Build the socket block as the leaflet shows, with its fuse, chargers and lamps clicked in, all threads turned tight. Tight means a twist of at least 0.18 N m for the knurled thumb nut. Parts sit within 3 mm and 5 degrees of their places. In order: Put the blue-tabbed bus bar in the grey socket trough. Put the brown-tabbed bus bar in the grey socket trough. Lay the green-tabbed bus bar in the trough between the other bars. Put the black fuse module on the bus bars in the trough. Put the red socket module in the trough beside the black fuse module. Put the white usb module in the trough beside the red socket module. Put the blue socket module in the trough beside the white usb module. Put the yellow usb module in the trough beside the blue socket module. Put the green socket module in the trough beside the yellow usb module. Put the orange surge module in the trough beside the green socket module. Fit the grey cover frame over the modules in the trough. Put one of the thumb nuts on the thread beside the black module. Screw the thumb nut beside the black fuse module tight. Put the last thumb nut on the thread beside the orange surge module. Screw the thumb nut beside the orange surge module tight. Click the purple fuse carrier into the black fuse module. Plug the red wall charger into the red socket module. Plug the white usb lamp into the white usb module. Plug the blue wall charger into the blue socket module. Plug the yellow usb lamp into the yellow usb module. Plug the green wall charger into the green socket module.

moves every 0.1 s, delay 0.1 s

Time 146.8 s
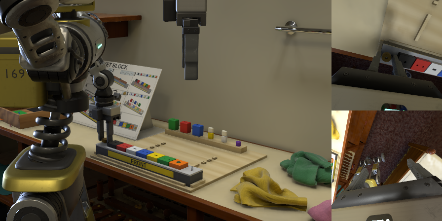C514 R509539458500600500499500400110e450504423 L447634661500600500583500445032e412516664

L500500500500441500500e476516489
L500500501500441500500
L500500500500441499500e478518487
L500500500500445500500e486511492
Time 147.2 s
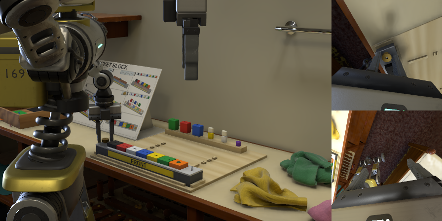C514 R509539458500600500499500400110e450504423 L447634661500600500595500530032e401523660

L500500500500465500500e498502499
hold
hold
L500500500500500500500
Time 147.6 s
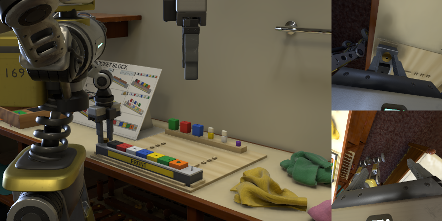C514 R509539458500600500499500400110e450503423 L447634661500600500566500575032e398525658

hold
L500500500500504500487
L500500500500525500500
L500500500500548500500
L500500500500558500500e521484511
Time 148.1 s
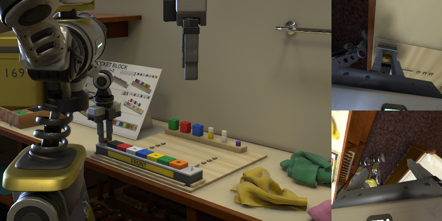C514 R509539458500600500499500400110e450503423 L447634661500600500583500556024e403521660

L500500500500559500500
L500500500500560500500
L500500500501560500500e522488508
L500500500501559500500
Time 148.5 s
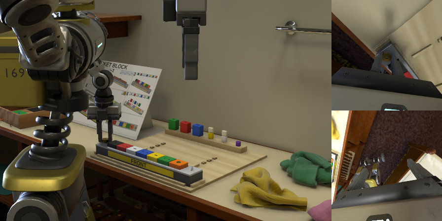C514 R509539458500600500499500400110e450503423 L447634661500600500598500481024e410516664

L500500500500559500500
L500500500500560501500e525490507
L500500500500560501500
L500500500500559500500
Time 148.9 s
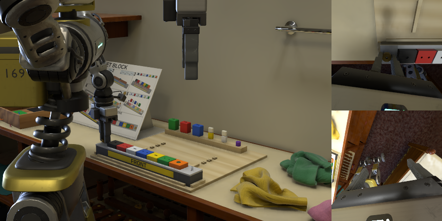C514 R509539458500600500499500400110e450503423 L447634661500600500536500407024e423511667

L500500500500559500500
L500500500500559500500
L500500500501559500500
L500500500501559500500
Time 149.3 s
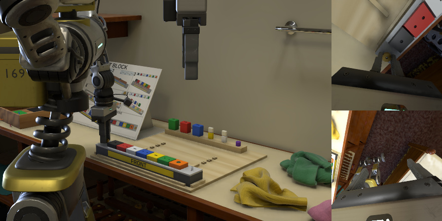C514 R509538458500600500499500400110e450503423 L447634661500600500459500409023e432509668

L500500500500559500500
L500500500500559500500
L500500500500559500500
L500500500500559500500
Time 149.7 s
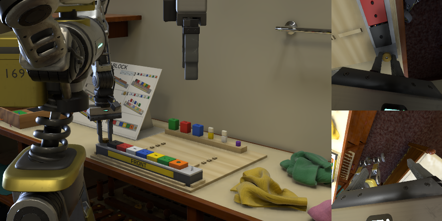C514 R509539458500600500499500400110e450503423 L447634661500600500403500475023e440508669

L500500500500559500500
L500500500500559500500
L500500500500551500510
L500500500500509500509
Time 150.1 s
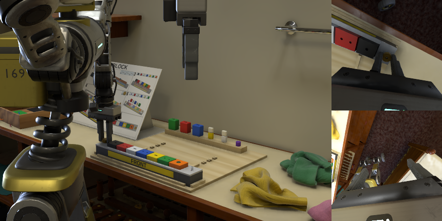C514 R509539458500600500499500400110e450503423 L447634661500600500426500568026e447507669

L500500500500465500500e487500500
L500500500500444500500
L500500500500440500500
L500500500500440500500
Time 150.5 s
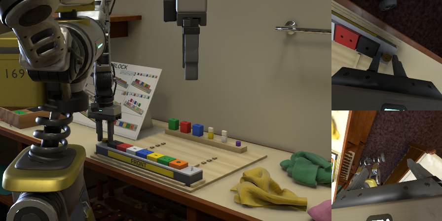C514 R509539458500600500499500400110e450504423 L447634661500600500407500536032e443507669

L500500500500441500500
L500500500500441500500
L500500500500441500500
L500500500500441500500
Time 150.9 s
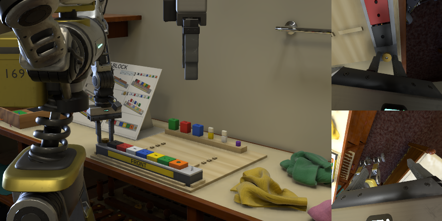C514 R509539458500600500499500400110e450503423 L447634661500600500414500449032e436508669

L500500500500441500500
L500500500500441500500
L500500500500441500500
L500500500499441500500
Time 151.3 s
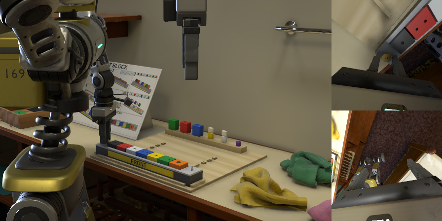C514 R509539458500600500499500400110e450503423 L447634661500600500487500401032e427510668

L500500500499441500500e475508495
L499500501500441500500
L500500500500441500500
L500500500500441500500
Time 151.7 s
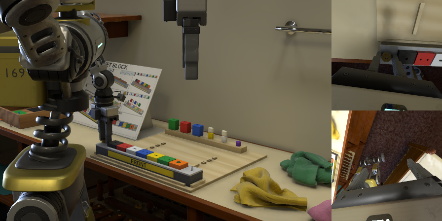C514 R509538458500600500499500400110e450503423 L447634661500600500569500428032e417514666

L500500500500441500500e474514490
L500500500500441500500
L500499500500441500500
L499500500500441500500e479516489
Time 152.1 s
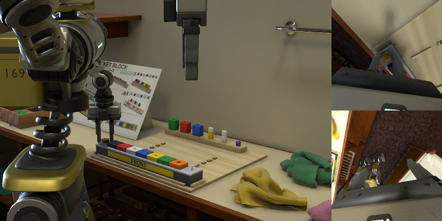C514 R509539458500600500499500400110e450503423 L447634661500600500598500520032e404521661

L500500500500445500500
L500500500500465500500
hold
hold
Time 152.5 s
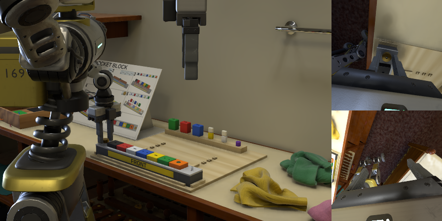C514 R509538458500600500499500400110e450503423 L447634661500600500567500575032e399525658

L500500501500500500500
hold
L500500500
L500500500500505500487
L500500500500525500500e506494504
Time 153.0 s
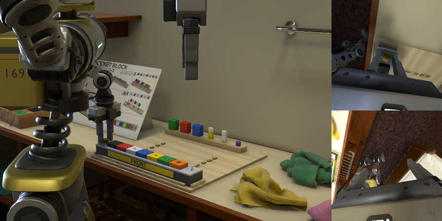C514 R509539458500600500499500400110e450503423 L447634661500600500567500574032e399525658

L500500500500547500500
L500500500500558500500
L500500500500560500495e522484510
L500500500500559500500
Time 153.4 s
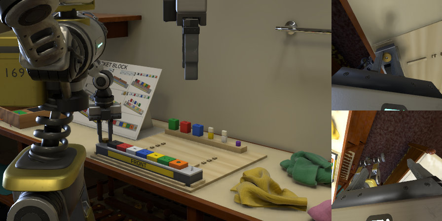C514 R509539458500600500499500400110e450503423 L447634661500600500599500514023e405520662

L500500500500559500500
L500500500500560500500e523488508
L500500500500560500500
L500500500500559500500
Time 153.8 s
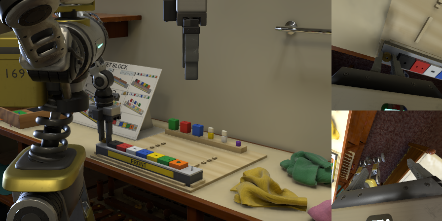C514 R509538458500600500499500400110e450503423 L447634661500600500565500424023e417513666

L500500500500559500500
L500500500500560500500
L500500500500560500500
L500500500501559500500e519496503
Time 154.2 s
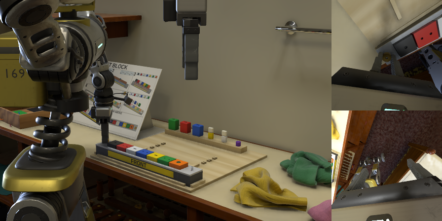C514 R509539458500600500499500400110e450503423 L447634661500600500480500402023e429509668

L500500500501559500500
L500500500500559500500
L500500500500559500500
L500500500500559500500
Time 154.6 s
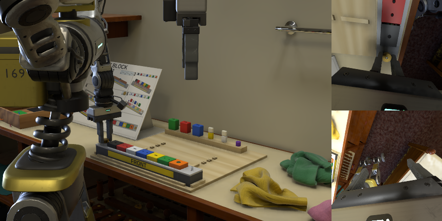C514 R509539458500600500499500400110e450503423 L447634661500600500417500445023e435508669

L500500500500559500500
L500500500501559500500
L500500500501559500500
L500500500500559500500
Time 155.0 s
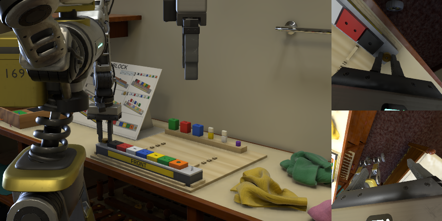C514 R509539458500600500499500400110e450503423 L447634661500600500409500541023e444507669

L500500500500555500500
L500500500500534500500
L500500500500512500500
hold
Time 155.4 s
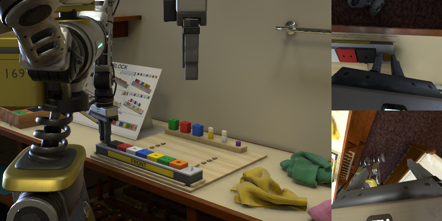C514 R509539458500600500499500400110e450503423 L447634661500600500442500581023e447507669

hold
L500500500500477500510
L500500500500455500509
L500500500500448500500e485500500
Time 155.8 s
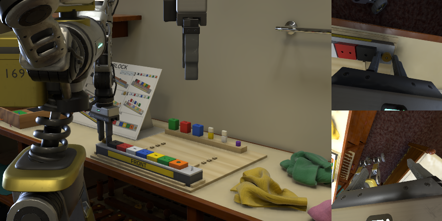C514 R509539458500600500499500400110e450503423 L447634661500600500425500567033e447507669

L500500500500448500500
L500500500500448500500
L500500500500448500500
L500500500500448500500
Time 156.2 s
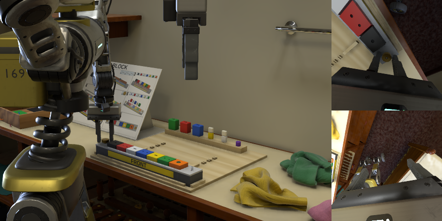C514 R509539458500600500499500400110e450503423 L447634661500600500400500494032e441508669

L500500500500448500500
L500500500500448500500
L500500501500448500500
L500500500500448500500
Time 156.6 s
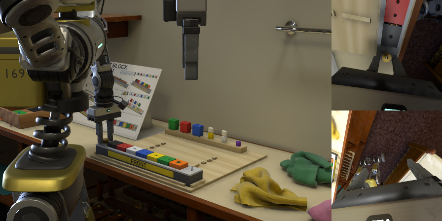C514 R509539458500600500499500400110e450503423 L447634661500600500443500418032e433509669

L500500500500448500500e479505497
L500500500500449500500
L500500500500449500500
L500500500500448500500
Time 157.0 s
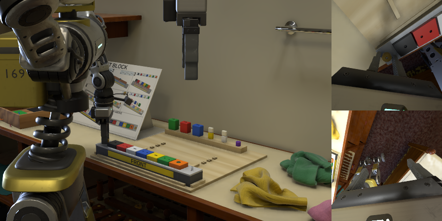C514 R509539458500600500499500400110e450503423 L447634661500600500507500400032e426510668

L500500500500448500500e477508495
L500500500500448499500
L500500500500448499500
L500500500499448500500
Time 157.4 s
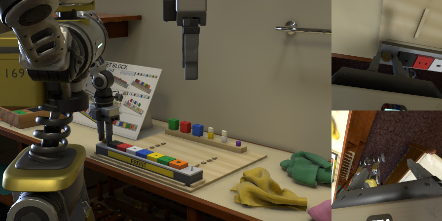C514 R509538458500600500499500400110e450503423 L447634661500600501576500435032e416514666

L500500500499448500500e478512492
L500500501500448500500
L500500500500455500483
L500500500500492500500
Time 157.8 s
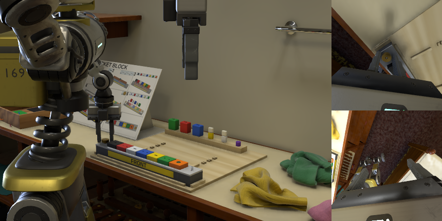C514 R509538458500600500499500400110e450503423 L447634661500600500600500507032e407519662

L500500500500532500500e512492505
L500500500500552500500
L500500500500555500500
L500500500500554500500e521489507
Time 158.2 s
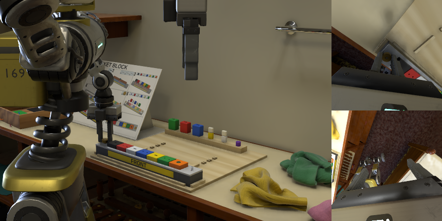C514 R509539458500600500499500400110e450503423 L447634661500600500593500463025e410517664

L500500500501554500500
L500500500501555500500
L500500500500555500500
L500500500500554501500e521493505
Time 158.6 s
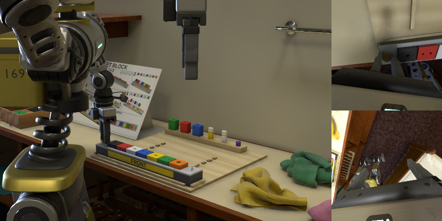C514 R509538458500600500499500400110e450503423 L447634661501600500526500403025e423511667

L500500500500554500500
L500499500500554500500
L500499500501554500500
L500499500501554500500
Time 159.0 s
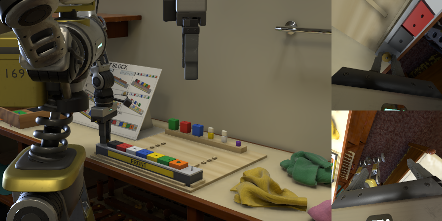C514 R509538458500600500499500400110e450503423 L447634661500600500456500410025e429510668

L500499500500554500500
L500500500500554500500
L500500500500554500500
L500500500500555500500
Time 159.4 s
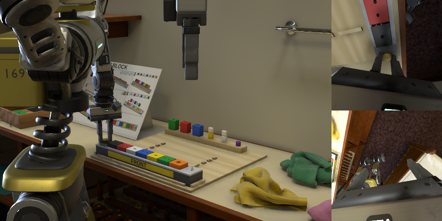C514 R509539458500600500499500400110e450503423 L447634661500600500402500479023e439508669

L500500500500500500500
hold
hold
hold
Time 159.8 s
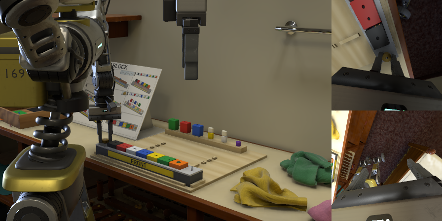C514 R509538458500600500499500400110e450503423 L447634661500600500402500479023e439508669

hold
L500500500500501500500
L500500500500508500500
L500500500500516500500
L500500500500498500500
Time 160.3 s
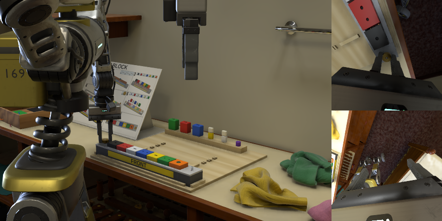C514 R509539458500600500499500400110e450503423 L447634661500600500401500485024e440508669

hold
hold
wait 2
L500500500500500500510
hold
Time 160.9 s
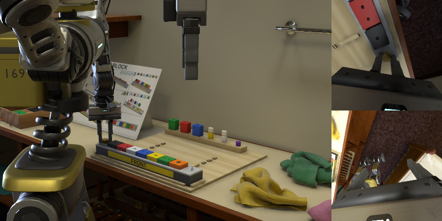C514 R509539458500600500499500400110e450503423 L447634661500600500402500480023e440508669

hold
hold
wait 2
L500494500500500500504
L501487499500499500500
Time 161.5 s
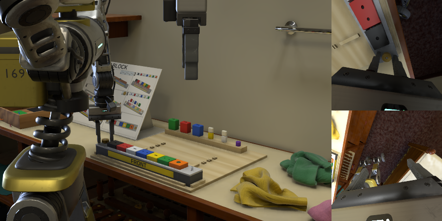C514 R509539458500600500499500400110e450503423 L447634661500600499402500480033e440508669

L505486496500495500500
L512489492500490500500
L524491485500481500500
L534492478500472500500
